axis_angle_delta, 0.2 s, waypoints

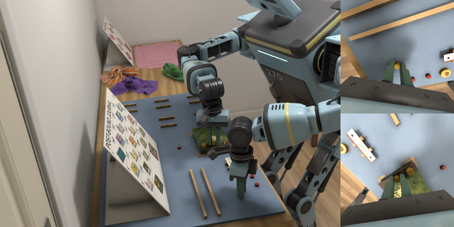R 477 63 53, 0 0 -100, 78 -62 -1, 16. L 538 319 24, 0 1 -100, -73 -68 -1, 16. Base. Camera 1072 1084 763, -35 -83 -44, -90 43 -9

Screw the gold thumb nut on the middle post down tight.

right rotation: -0.01 0.00 -1.00 28.8; gripper: 0.9
left position: 0.0 0.0 0.0; gripper: 0.9
base: 0.0 0.0 0.0
